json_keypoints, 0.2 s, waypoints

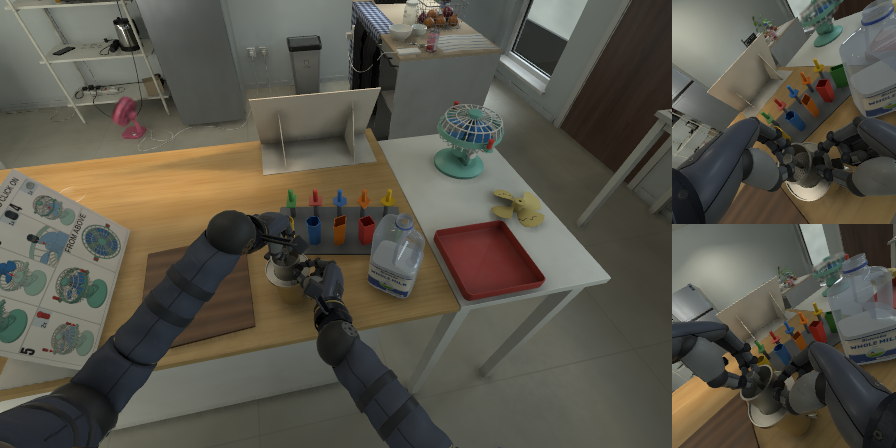R 521 160 1014, 42 80 -42, 88 -47 0, 1, tips 15 35 124, 17 58 126, 7 45 63, -11 42 56, -22 41 51. L 539 205 1048, 7 -2 -100, -100 5 -7, 7, tips 15 -35 124, 25 -59 126, 6 -56 125, -10 -43 56, -22 -42 51. Base. Head 10 48. Camera 127 14 1621, 66 12 -74, 17 -98 0
{"right": {"points": [470.4, 63.8, 1065.2, 511.9, 164.8, 1014.5, 530.7, 154.9, 1014.4], "thumb": [15.4, 35.0, 124.0], "index": [16.6, 57.8, 125.5], "middle": [6.7, 44.9, 63.2], "ring": [-10.5, 42.3, 56.0], "little": [-22.0, 41.5, 51.0]}, "left": {"points": [531.3, 207.0, 1167.3, 525.6, 205.5, 1046.6, 552.9, 204.0, 1048.5], "thumb": [15.1, -35.1, 123.7], "index": [25.4, -58.9, 125.6], "middle": [6.3, -56.0, 124.8], "ring": [-10.3, -43.1, 55.9], "little": [-22.0, -41.5, 50.7]}, "base": [0.0, 0.0, 0.000], "head": [0.173, 0.837]}

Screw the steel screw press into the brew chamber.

{"right": {"points": [470.6, 63.6, 1065.1, 512.6, 164.5, 1014.4, 530.5, 154.9, 1014.4], "thumb": [19.5, 58.4, 113.6], "index": [20.7, 33.0, 113.7], "middle": [6.6, 44.8, 63.0], "ring": [-10.3, 42.1, 56.0], "little": [-21.6, 41.5, 51.0]}, "left": {"points": [531.6, 207.0, 1161.4, 529.5, 205.4, 1041.1, 549.4, 204.3, 1042.4], "thumb": [20.0, -58.1, 114.7], "index": [20.7, -42.3, 118.2], "middle": [5.5, -47.4, 120.1], "ring": [-10.7, -42.6, 55.6], "little": [-21.5, -41.3, 51.0]}, "head": [0.172, 0.838]}
